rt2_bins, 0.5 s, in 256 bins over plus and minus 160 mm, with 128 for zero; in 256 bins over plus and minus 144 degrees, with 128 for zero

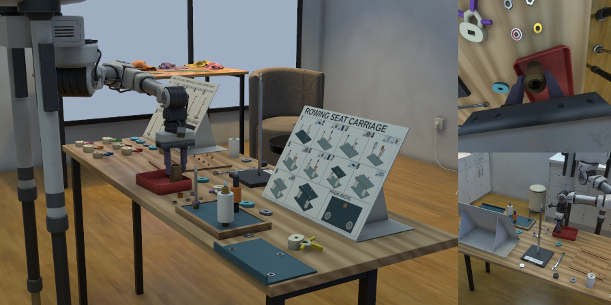R 508 -88 64, 0 0 -100, -100 2 0, 40. Base. Camera -299 -1731 539, 51 83 -23, 85 -52 0

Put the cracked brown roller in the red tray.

0 128 128 126 128 128 128 135 128 128 128
